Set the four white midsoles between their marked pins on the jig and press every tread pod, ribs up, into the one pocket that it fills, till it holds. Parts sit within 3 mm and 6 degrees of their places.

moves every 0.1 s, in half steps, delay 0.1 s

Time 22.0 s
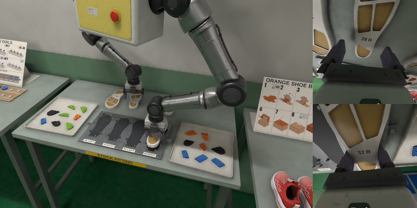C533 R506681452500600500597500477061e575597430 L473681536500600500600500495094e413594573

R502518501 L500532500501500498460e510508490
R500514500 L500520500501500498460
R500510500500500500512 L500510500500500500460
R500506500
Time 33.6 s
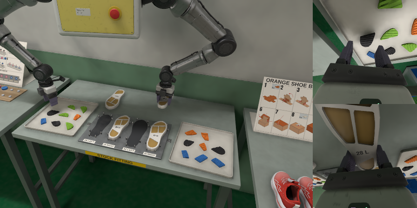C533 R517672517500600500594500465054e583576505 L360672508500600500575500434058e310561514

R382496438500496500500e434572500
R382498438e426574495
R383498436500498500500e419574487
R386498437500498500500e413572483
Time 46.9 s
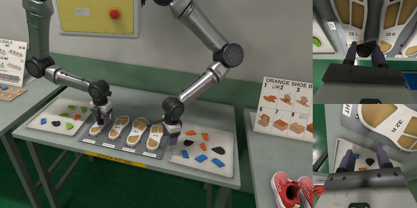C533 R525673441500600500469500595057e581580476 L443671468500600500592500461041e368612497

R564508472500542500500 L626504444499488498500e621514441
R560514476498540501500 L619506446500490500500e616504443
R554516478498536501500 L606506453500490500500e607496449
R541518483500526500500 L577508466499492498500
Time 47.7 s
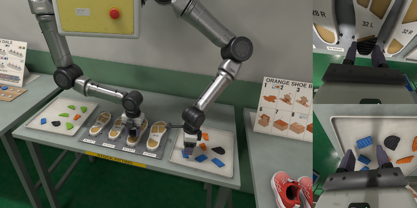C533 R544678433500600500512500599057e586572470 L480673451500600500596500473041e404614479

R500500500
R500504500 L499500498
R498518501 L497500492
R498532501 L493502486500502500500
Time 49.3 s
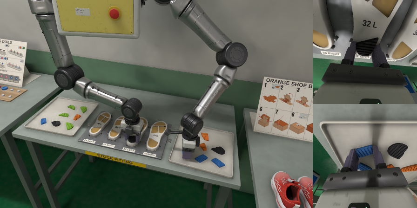C533 R544687433500600500512500599040e582578469 L479681449500600501596500473044e406614478

L498508501498502501508
L498500501
hold
L500500500
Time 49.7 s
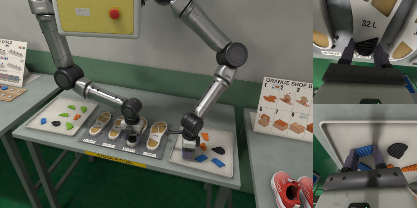C533 R544687433500600500512500599040e582578469 L479681449500600501596500472052e405614478

hold
hold
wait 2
R500486500 L500486500
R498470501 L498472501
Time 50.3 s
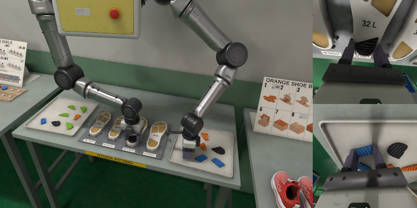C533 R544687433500600500512500599040e582578469 L479681449500600500596500472052e405614478

R488446507e521472511 L487468505500496500500
R469432515500504500500e522472513 L470472511500492500500
R439438531502508499500e513486512 L437480521500484500500
R411460543502512499500 L410488528500476500500
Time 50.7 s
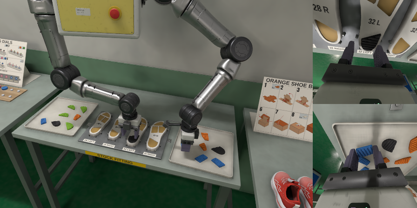C533 R540675435500600500514500599040e586573471 L475675450500600500597500475052e401615479

R386480556500516500500 L384496533501472502500e385500518
R376492562500518500500 L375498537501470502500e375490520
R374496565501518502500 L375500541500468500500e373482518
R376498562501516502500 L376500539500466500500e373472514
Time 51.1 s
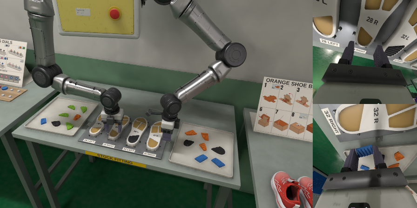C533 R518671446501600500525500597040e582579472 L452673457500600500600500495052e379615482

R378500561500516500500 L376502539500468500500e374464511
R376500562500518500500 L376502539500468500500e378454510
R376500562500518500500 L374502539501468502500e382448509
R378500561500518500500 L376500539501468502500e388438509
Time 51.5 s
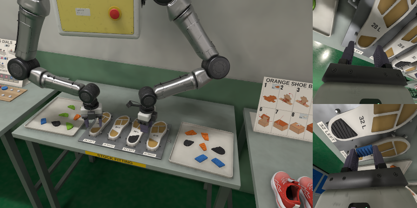C533 R492671459500600500537500593040e569593474 L427673465500600499598500518052e353608485

R378500561500516500500 L376502539502468499500e395432508
R378500561500516500500 L376502539502468499500e399426509
R378504561500516500500 L376506539500470500500e409424507
R379504561500518500500 L378508540500470500500e420422508
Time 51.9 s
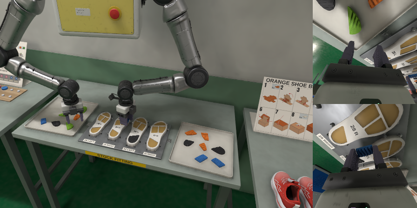C533 R467671471500600500547500588040e549606477 L401674473500600500591500540052e331594486

R387506558500516500500 L385514535500470500500e432428507
R399508551501514502500 L396518531500472500500e449440506
R426508537501510502500 L424518525500480500500e468458505
R455506523500506500500 L452516515500488500500e482476504
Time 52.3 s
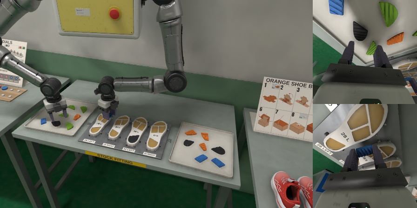C533 R445672482500600500557500582040e528614480 L378677480500600500581500558052e317580488

R481506511 L481512507
R495502504500502500500
R500500500
hold
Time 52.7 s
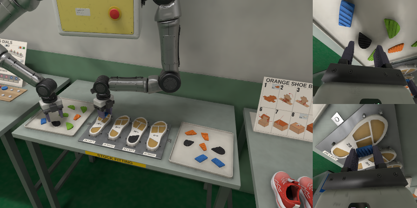C533 R441673485500600500559500581040e521615481 L374678482500600500579500561052e315577488

hold
hold
R500518500 L500516500
R500536500 L498532501
R500536500500498500500 L498538501
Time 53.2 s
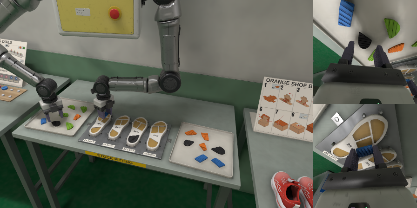C533 R441674485500600500559500581040e521615481 L374679482500600500580500561052e315577488

R500524500 L498532501
R500514500 L500522500
R500510500 L500512500500500500471
R500512500 L500506500
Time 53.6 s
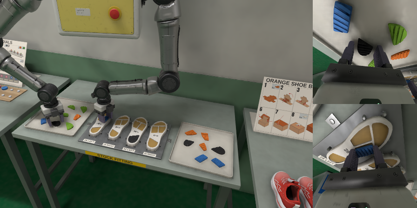C533 R441680485500600500558500582042e520615481 L374686482500600500580500561052e318581488

R500514500
R500514500 L500500500
R500516500
hold
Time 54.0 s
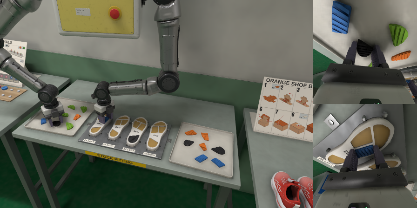C533 R441681485500600500558500582043e519615481 L374687482500600500580500561039e318581488

R502514499500500500510
R502508499500500500507
R502500499
R502498499
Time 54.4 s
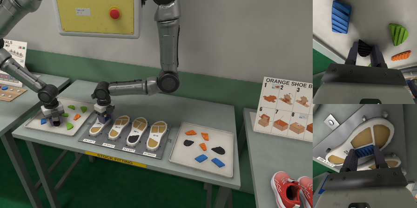C533 R441681485500600500558500581046e519615481 L374687482500600500580500561035e318581488

hold
hold
hold
hold
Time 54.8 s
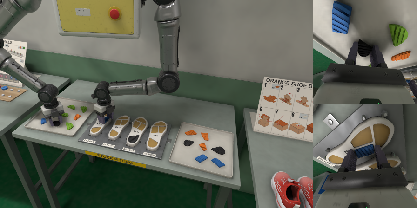C533 R441681484500600500558500581050e520615481 L374687482500600500580500561035e318581488

hold
R500490500
R497482497
R484482485
R472490470
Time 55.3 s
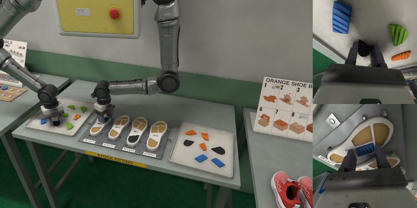C533 R441679484500600500558500581050e520615481 L374687482500600500580500561035e318581488

R472500470e475502490
R482508479
R494514494
R499516496
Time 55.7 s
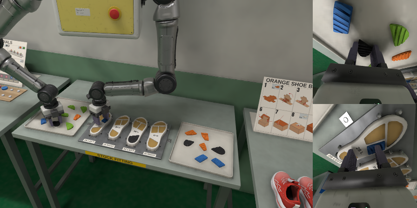C533 R436679479500600500558500581050e516615479 L374687482500600500580500561035e318581488

R499516498
R500518500
R500520500
hold
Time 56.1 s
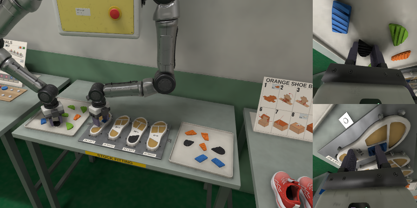C533 R436680479501600501558499581051e514615478 L374687482500600500580500561035e318581488

hold
R500500500 L498486501
R502482499497500503513 L500468500
R514468493 L508444497500504500500
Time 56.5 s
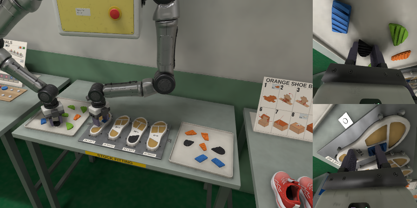C533 R436680479501600502558498581050e514615478 L374686482500600500580500561035e318581488

R533466486 L521432494500508500500e482474504
R566476472498502501500 L544440486500514500500e498496505
R595486462498504501500 L564460483500518500500e516522503
R620492450500504500500 L581480477500522500500e533544499
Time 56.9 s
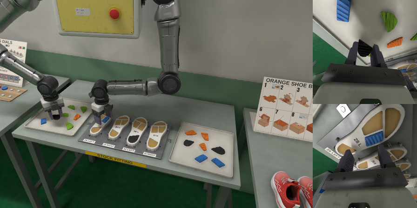C533 R442674476500600500559500581064e523614476 L378674481500600500583500556035e315577488

R630496447500504500500 L585490476500526500500e546554498
R631500446500504500500 L585496478500528500500e554560497
R631502446500506500500 L587500477500526500500e559560498
R633500445 L587500477500526500500e565560498
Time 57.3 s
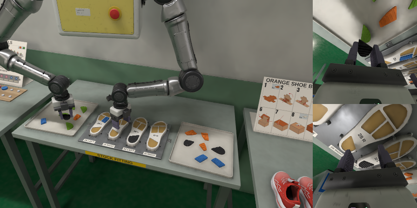C533 R467673466500600500561500579064e546607471 L395671476500600500591500541035e323587488

R633500445499504498500 L587500475500526500500e568556499
R630500447500504500500 L585500476500526500500e570554500
R630502447500506500500 L585500476500526500500e575550501
R631502446 L585500478500526500500
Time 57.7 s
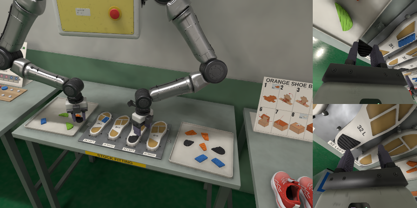C533 R494673455500600500564500577064e567593467 L412671471500600500597500524035e337599488

R633500445500504500500e568424499 L587500477500526500500
R630500447500506500500e559430500 L585500478498526501500
R631502446e551432499 L585502476498528501500
R630506447500504500500e541440496 L585502478500528500500
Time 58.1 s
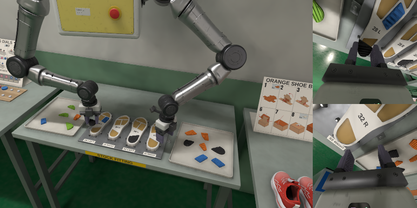C533 R521673444500600500566500575064e582577466 L430671466500600500600500505035e353608487

R630510447500504500500e532446495 L585504476500526500500
R622514449500504500500e521460493 L579506478500524500500
R609516454500504500500e512472491 L570508481500522500500
R580518467 L551508488500516500500
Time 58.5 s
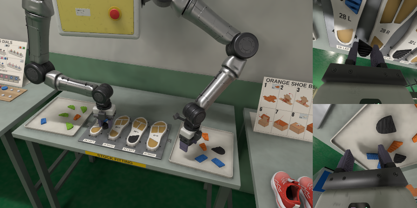C533 R548675433500600500568500573064e588566465 L447672461500600500599500486035e371614487

R550516480499502498500 L533508492500510500500
R521510493
R506506498 L503502497
R500502500
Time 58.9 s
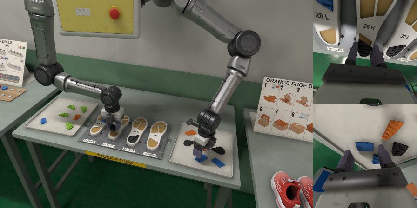C533 R560678428500600500570500572064e589565464 L455673460500600500597500478035e379615486

hold
R498502501 L500502500
R498516501 L500518500
R498532501 L500534500
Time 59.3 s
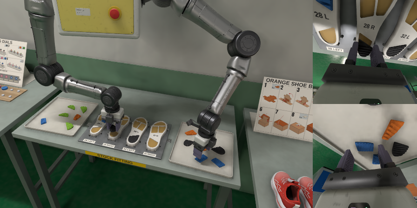C533 R560679428500600500570500572064e589565464 L455674459500600500598500478035e379615486

R500538500 L499534498
R500532500 L499522498
R500520500 L500514500
R500512500500500500472 L501512502
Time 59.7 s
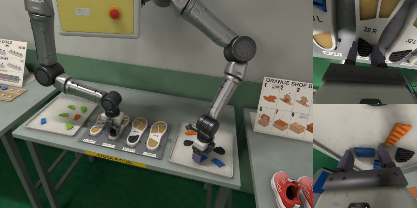C533 R560686428500600500570500572064e586569462 L455680459500600500598501478036e380615485

R502506499 L500512500e505502507
L502514499
R500500500 L500518500
L500520500
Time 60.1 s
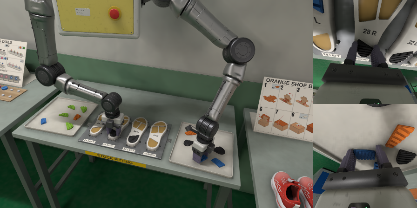C533 R559687428500600500570499572052e585571462 L455681459500600500598500478038e381615486

hold
L500516500500500500510
L500510500500500500508
L500502500
L500500500
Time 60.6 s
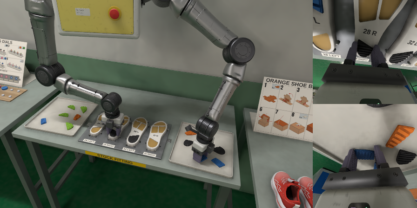C533 R559687428500600500570500572046e585571462 L455681459500600500598500478038e381615486

hold
hold
hold
hold
hold
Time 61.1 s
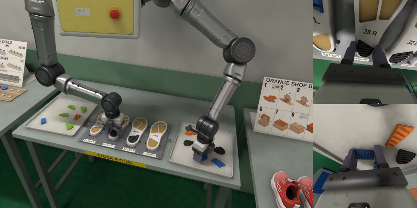C533 R560687428500600500570500572046e585571462 L455681459500600500598500478046e380615486

L500490500
L504482499
L519484493
L534492488
L536500487
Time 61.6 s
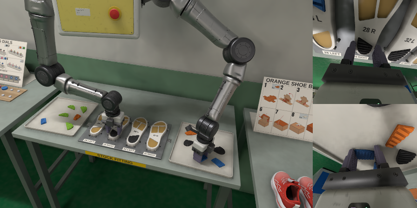C533 R559687428500600500570500572046e585571462 L456679459500600500598500478046e381615485

L523506492
L508514497e515500501
L502518499e508500505
L502518499
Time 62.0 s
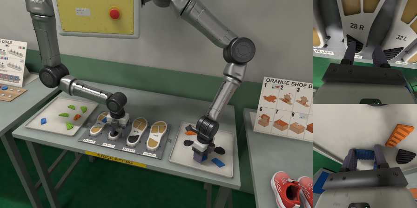C533 R560687428500600500570500572046e585571462 L461680457500600500598500478046e386616484

L500520500
hold
L500520500
hold
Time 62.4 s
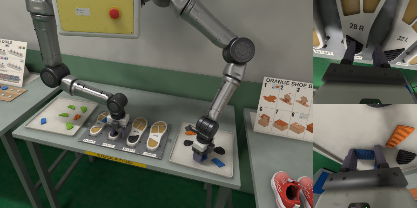C533 R559687428500600500570500572046e585571462 L461680457498600501597502478047e387616484

hold
R502486499 L500502500
R500468500500498500500 L498486501498498494510
R490444508500494500500 L488472509499492496500
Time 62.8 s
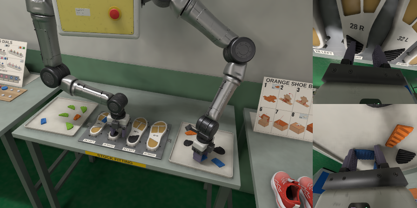C533 R559685428500600500570500572046e585570462 L461680457498600501598502478046e387616484

R475430520500488500500 L471466519499482498500
R450440539500476500500 L439474537499468498500e425490510
R427460556501466502500 L411484554499452498500e398484511
R404482571501458502500 L387492569502440499500e379474507
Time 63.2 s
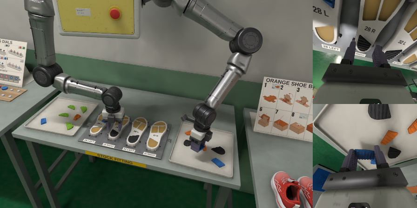C533 R553673433501600500560500580046e590563466 L453674462500600499600500494046e378615484

R398492575500454500500 L380498573503436501500e374462503
R396498576500452500500e478550533 L375500573500434500500e375452501
R398500577500452500500e473556537 L376502575500434500500e381446500
R396504578501450502500e467562538 L376506575500432500500e391442499
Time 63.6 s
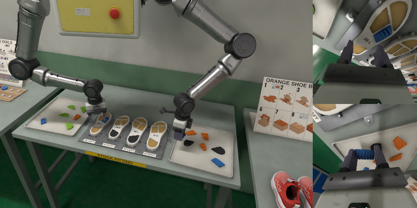C533 R533671448500600500532500595046e588568472 L429673476500600499592500539057e353608485

R398504575500452500500e460564538 L380510573500434500500e404438499
R404506571500456500500e456564542 L387514569500438500500e417440500
R414508563500460500500e454560542 L397518563503446501500e435448502
R439510548500470500500 L425520546503460501500
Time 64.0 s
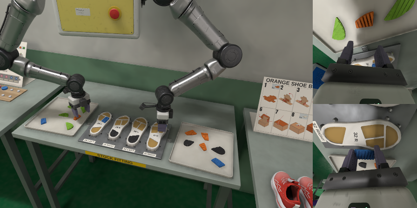C533 R512672463500600500500500600046e581581480 L405675491500600499565500576057e333596485

R462508529500480500500 L453516528500474500500
R485506512 L481510511500488500500
L493504505500496500500
hold
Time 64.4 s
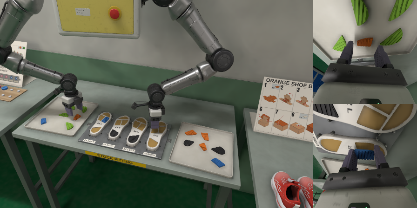C533 R505673469500600500487500599046e575588485 L396678497500600500552500585057e327590486

hold
R500518500 L500518500
R500536500 L499534498
R498536501500498500500 L499538498500498500500
R498522501 L500530500
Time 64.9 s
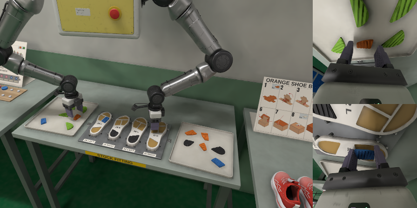C533 R505677469500600500488500599046e574589485 L396682496500600500552500585057e328591485

R500514500 L501522502
R502512499 L500514500500500500472
R500512500
R500514500
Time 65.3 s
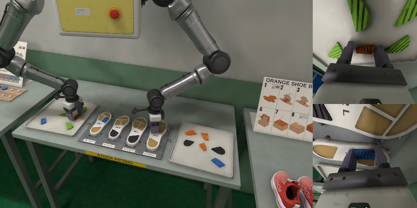C533 R505681469500600500487500599049e572591485 L396686496500600500551500586057e330593485

R500516500
R500518500
R500518500
R500516500500500500510 L498500501
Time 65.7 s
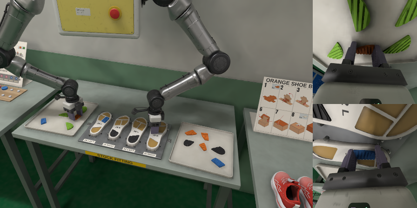C533 R505681469500600500487500599050e571591485 L396687496500600500551500586041e330593485

R500508500500500500508
R500500500
R500498500
R499498503
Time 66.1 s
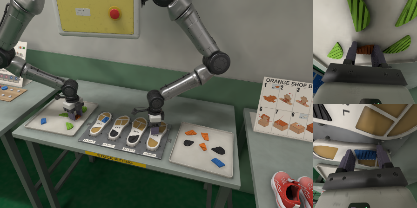C533 R505681469501600500487500599060e572591484 L396687496500600500551500586039e330593485

hold
hold
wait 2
R500486500 L500488500
R502474499500502500506 L502470499e488490507
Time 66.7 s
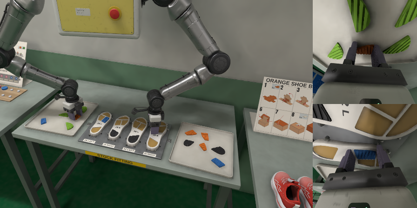C533 R505681469500600500487500599058e572591484 L396687496500600500551500586039e330593485

R513468500500508500500 L509446497e483484506
R530472500500518500500 L520430497
R558478500500536500500 L542440491
R582486502500554500500e552440485 L562462488
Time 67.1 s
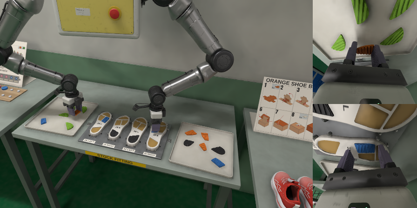C533 R507675469500600500493500600064e576587484 L398677496500600500551500586039e327591486

R603494503500566500500e557430486 L580480486
R610498505500570500500 L586490486
R613504502500572500500 L586498486e570548494
R611508500500572500500 L586504484e571544496
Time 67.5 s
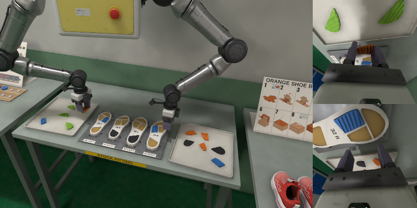C533 R526674470500600500535500594064e587573480 L412671494500600500551500586039e335598484

R605514502500570500500 L578506487e570540494
R594518502500562500500 L572508487e565534491
R570518500500546500500 L552508490e549524495
R543516501500530500500 L532508495
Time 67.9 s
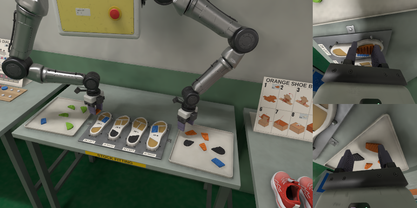C533 R548676470500600500575500566064e593562478 L428672491500600500551500586039e349606482

R518510502 L512506498
R504506501500504500500 L504502499
hold
hold
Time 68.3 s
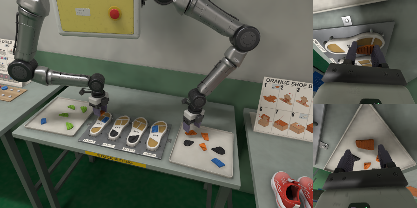C533 R554678470500600500583500556064e593561477 L433673490500600500551500586039e354608482

R501516502 L497518499500498500500
R503532501 L495534498
R500538500 L495536498
R500530500 L497524499
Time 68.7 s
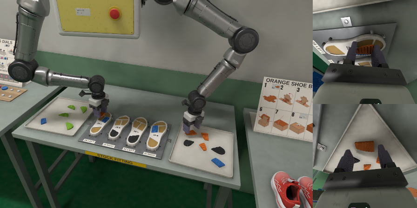C533 R554681470500600500583500556064e592563477 L432677490500600500550500586039e354608481

R500522500 L500514500
R500514500500500500472 L500510500
L500512500
L500514500
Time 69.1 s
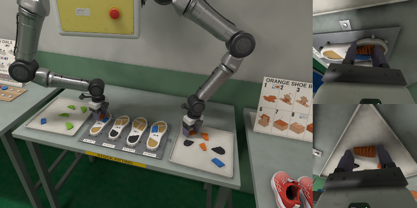C533 R554686470500600500583500556064e590567476 L432680490500600500550500586042e355608481

R502500499 L500518500e505502507
L500520500
hold
L502518499501500502510
